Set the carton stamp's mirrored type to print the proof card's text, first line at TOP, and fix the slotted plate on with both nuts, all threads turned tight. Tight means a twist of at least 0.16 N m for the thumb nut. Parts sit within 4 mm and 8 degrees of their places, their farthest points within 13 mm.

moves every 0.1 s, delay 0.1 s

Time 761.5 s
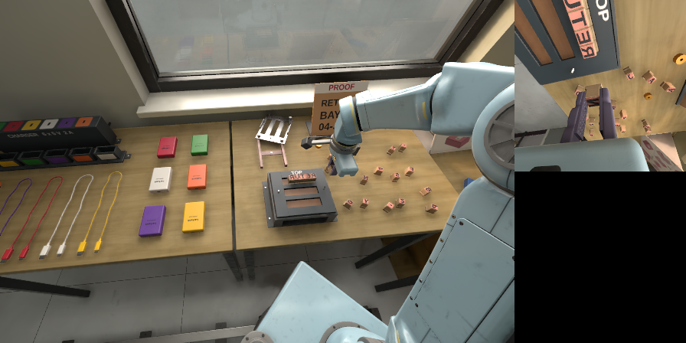C555 R555627342501600500492500600018e565527278

R439500496
R445500497
R455501497
R473504499
R487508499
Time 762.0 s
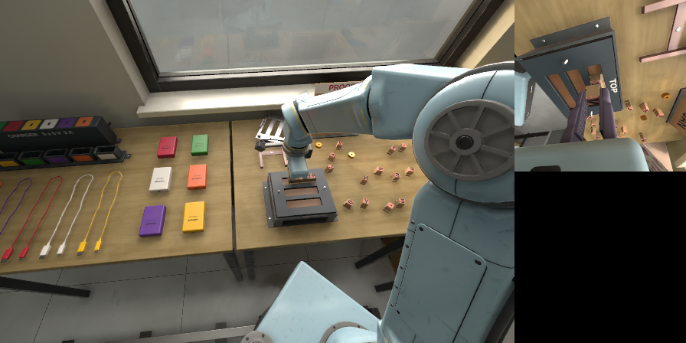C555 R526628340501600500491500600018e552528279

R496506500
R500502500500499500500
hold
hold
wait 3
R499502500
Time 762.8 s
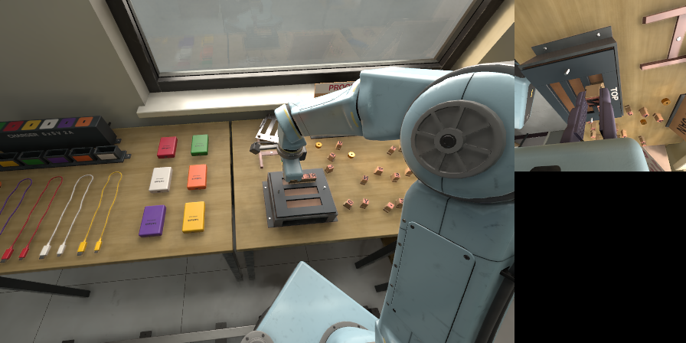C555 R525630339501600500490500600018e551529281

R499505500499500500500
R499509500
R500511500
R500512500
R500510500
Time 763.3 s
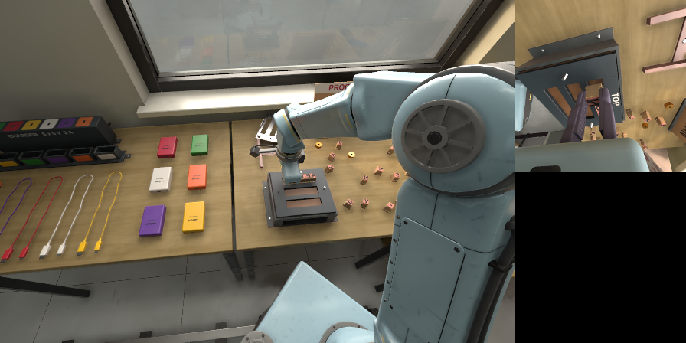C555 R524634339501600499490501599018e550531283

R501506500
hold
R502500500
R502500500
R501500500
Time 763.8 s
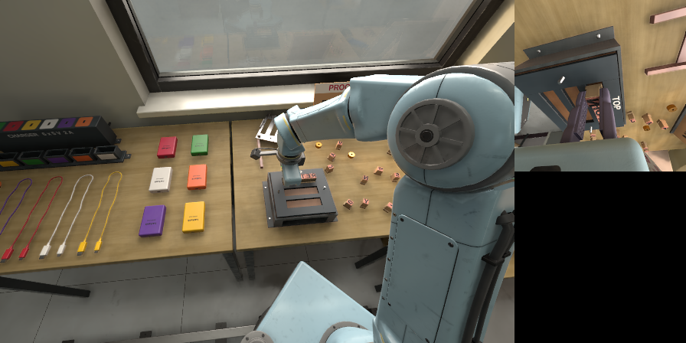C555 R525636339501600499490501600018e550532284

R499501500
R499503500
R499504500
R500505500
R500505500
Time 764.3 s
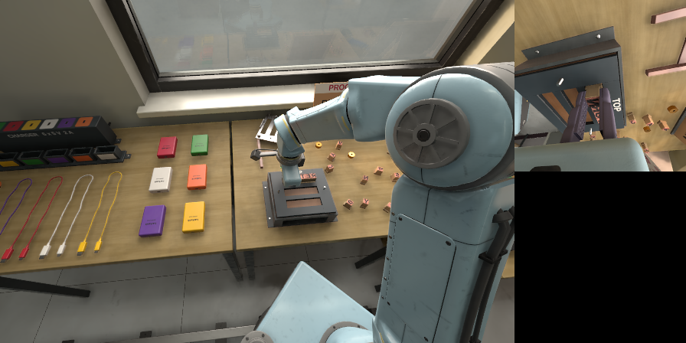C555 R525637340501600499490501599018e550532285

R500504500
hold
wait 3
R500501500500500501510
R500501500500500501507
hold
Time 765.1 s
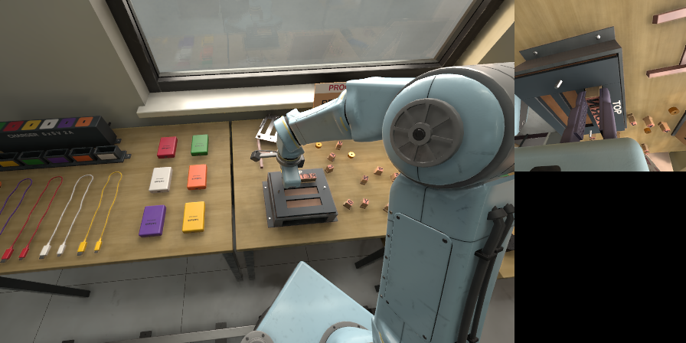C555 R525638340500600499490501599018e550533286

R500500499
hold
hold
hold
R500499500
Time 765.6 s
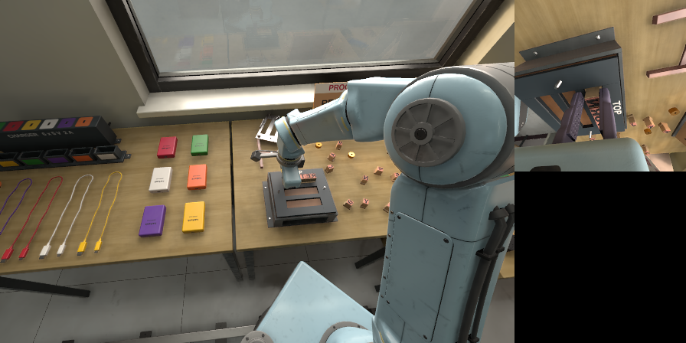C555 R525638340500600499490501600025e550533286

R500497501
R500492501
R501487501500501500500
R506483500500502500500
R514482500500504499500
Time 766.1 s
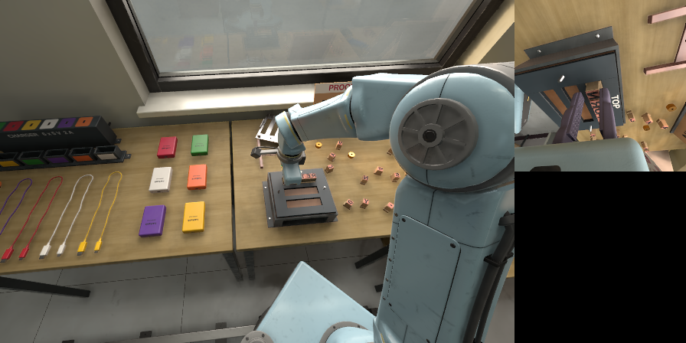C555 R525634340500600499491501600025e550532284

R528488500500509499500
R542495499500513500500
R553499499500516500500
R559500498500518500500
R562500499500518500500
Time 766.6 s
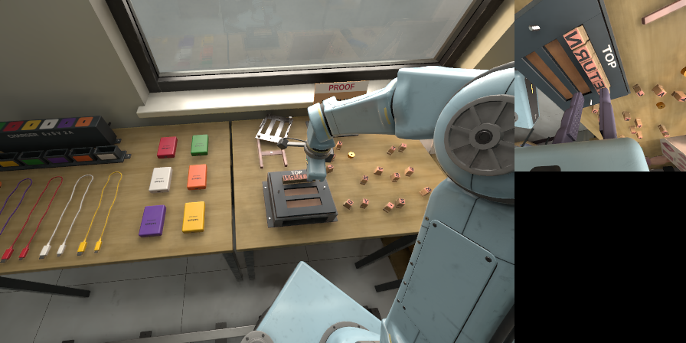C555 R549630339501600499516501599025e559527278

R563500499500519500500
R563500499501519500500
R561500498501518500500e524501499
R562500498500519500500e525503501
R562501498500519500500e523505503
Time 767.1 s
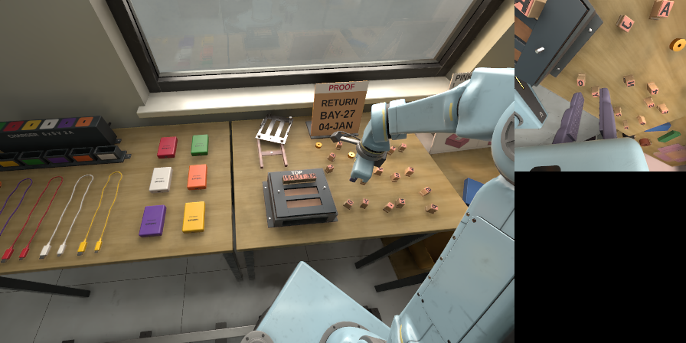C555 R583630339500600500550500587025e572528277

R561500499500518499500e522507504
R562500498500519499500
R562500499500519500500
R561500499500518500500
R561500498500518500500
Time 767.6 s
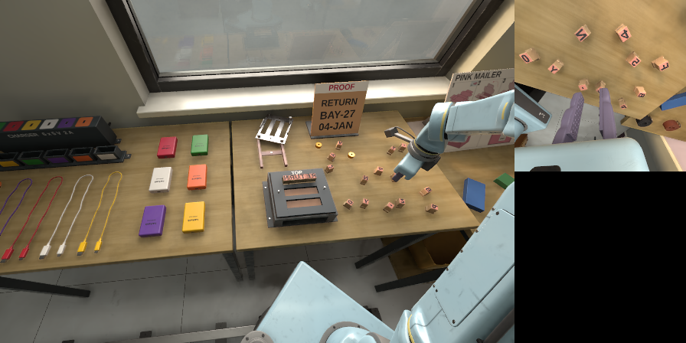C555 R613630338500600500574500567025e582531279

R562501498500519499500
R557506498500517499500
R547513499501514500500
R533523499501510500500
R520530499500506499500
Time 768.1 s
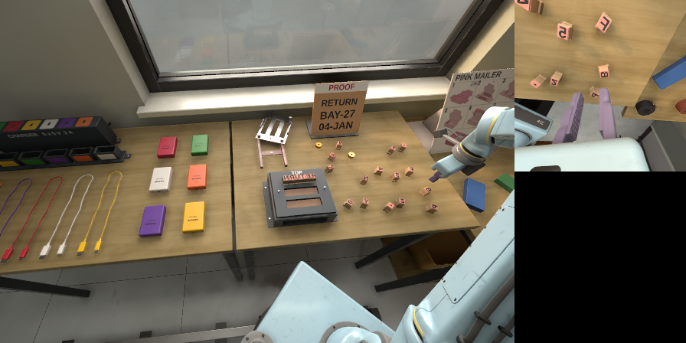C555 R642634338500600500591500541025e596540285

R509527500500503499500
R502518501
R500508500
hold
hold
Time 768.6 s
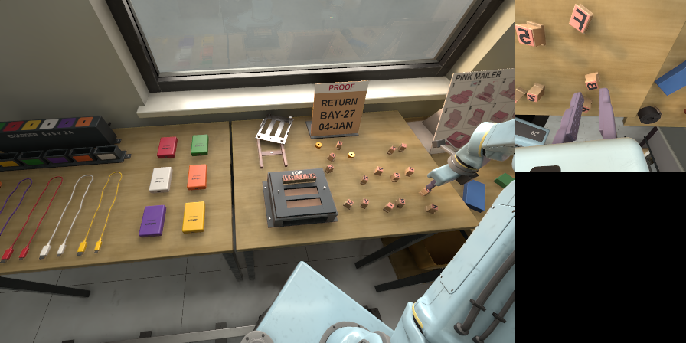C555 R646644338500600500593500537025e601547289

R499500500
hold
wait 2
R499507500500499500500
R498513500500498500500
R498516501500498500500
